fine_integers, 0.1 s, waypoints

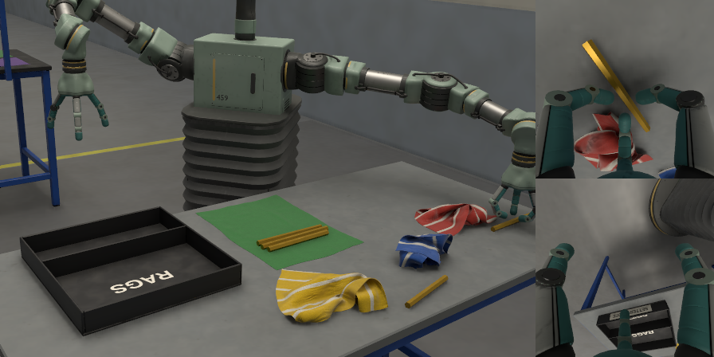R 414 -346 190, 0 0 -100, 0 100 0, 142, tips 0 -82 147, 71 41 147, -71 41 147. L 247 805 18, 0 -1 -100, 63 78 -1, 33, tips 0 25 133, 21 -12 133, -21 -12 133. Base. Camera 1883 512 655, -92 -21 -34, -24 97 4
41413,-34620,19042,-2,-31398,-13,14210,0,-8182,14668,7068,4079,14675,-7069,4080,14674,24707,80497,1843,10520,29551,-116,3293,0,2460,13256,2086,-1233,13285,-2133,-1218,13289,0,0,0

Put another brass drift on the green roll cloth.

41401,-34661,19036,-2,-31400,-42,14210,0,-8180,14669,7068,4079,14675,-7068,4080,14675,24360,80127,278,10520,29550,-107,3292,0,2440,13328,2011,-1170,13272,-1974,-1155,13270,0,0,0
